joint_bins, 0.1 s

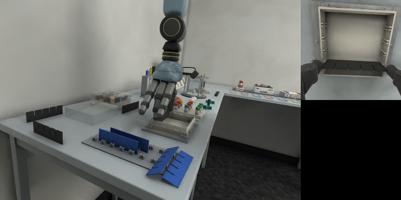R joints -4 64 0 117 -5 -1 -81, 553 45 64, -1 1 -100, -1 100 1, 120, tips 0 -66 180, 30 127 154, 0 77 179, -30 127 154. Torso joints 785. Camera 352 608 235, 41 -88 -23, -89 -44 9

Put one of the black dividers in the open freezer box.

128 128 128 128 128 128 128 176 128 128 128 128 128 128 128 128 128 128 128 128 128
